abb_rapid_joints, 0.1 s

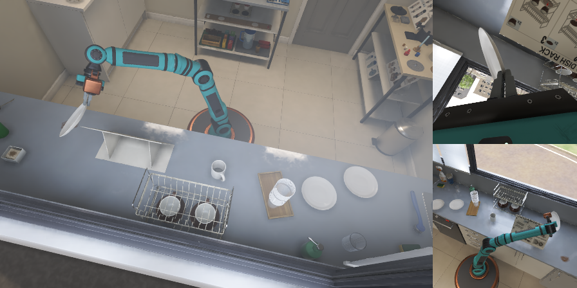R joints 55 12 58 39 78 -92, 615 -554 396, 76 -2 -65, -41 76 -51, 4. Base. Camera 1196 179 1329, -51 -9 -86, -27 96 6
MoveAbsJ [55.1,11.9,57.9,38.9,78.1,-92.2], vmax, fine, tool0;
g_MoveTo 4.2;
Set_base [0.0,0.0,0.0];

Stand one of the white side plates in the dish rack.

MoveAbsJ [51.3,9.7,56.9,38.5,82.1,-82.9], vmax, fine, tool0;
g_MoveTo 0.2;
